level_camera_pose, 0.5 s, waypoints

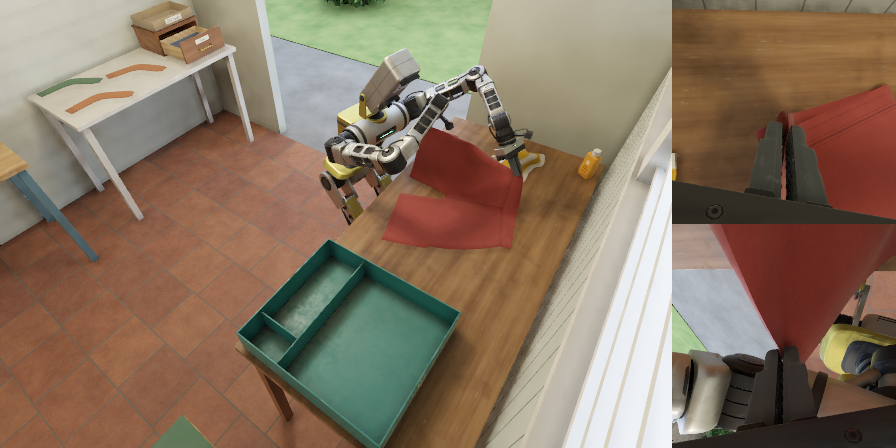R 333 953 1411, -4 81 58, -53 47 -70, 2. L 653 1011 1152, 37 78 -50, -80 0 -59, 6. Base. Camera 1180, -4 74 67, 100 5 0
R583738603496581558447547430002 L663753538537578450420500441006 B500500500

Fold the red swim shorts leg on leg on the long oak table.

R575733591498584554452547426000 L660754535542577451424500435007
